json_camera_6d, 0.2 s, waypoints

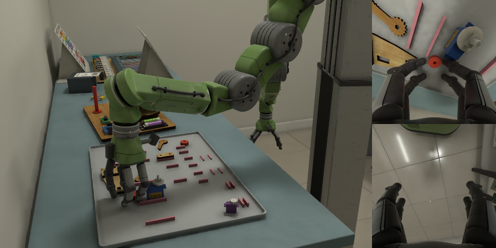R 389 111 1886, 3 93 36, -100 5 -5, 126, tips 18 -74 147, 18 74 147, -18 74 147, -18 -74 147. L -141 166 898, -4 95 30, 64 25 -72, 32, tips 18 24 147, 18 -24 147, -18 -24 147, -18 23 147. Base. Camera 1314, -3 -93 -36
{"right": {"position": [0.389, 0.111, 1.886], "rotation": [0.063, 0.356, -0.932, -0.997, 0.054, -0.047], "gripper": 0.126, "thumb": [0.018, -0.074, 0.147], "index": [0.018, 0.074, 0.147], "middle": [-0.018, 0.074, 0.147], "ring": [-0.018, -0.074, 0.147]}, "left": {"position": [-0.141, 0.166, 0.898], "rotation": [0.766, -0.159, 0.623, 0.642, 0.254, -0.724], "gripper": 0.032, "thumb": [0.018, 0.024, 0.147], "index": [0.018, -0.024, 0.147], "middle": [-0.018, -0.024, 0.147], "ring": [-0.018, 0.023, 0.147]}, "base": [0.000, 0.000, 0.000]}

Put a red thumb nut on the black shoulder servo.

{"right": {"position": [0.389, 0.111, 1.886], "rotation": [0.063, 0.355, -0.933, -0.997, 0.054, -0.047], "gripper": 0.126, "thumb": [0.018, -0.074, 0.147], "index": [0.018, 0.074, 0.147], "middle": [-0.018, 0.074, 0.147], "ring": [-0.018, -0.074, 0.147]}, "left": {"position": [-0.140, 0.168, 0.899], "rotation": [0.765, -0.158, 0.624, 0.642, 0.253, -0.724], "gripper": 0.032, "thumb": [0.018, 0.024, 0.147], "index": [0.018, -0.024, 0.147], "middle": [-0.018, -0.024, 0.147], "ring": [-0.018, 0.024, 0.147]}, "base": [0.000, 0.000, 0.000]}
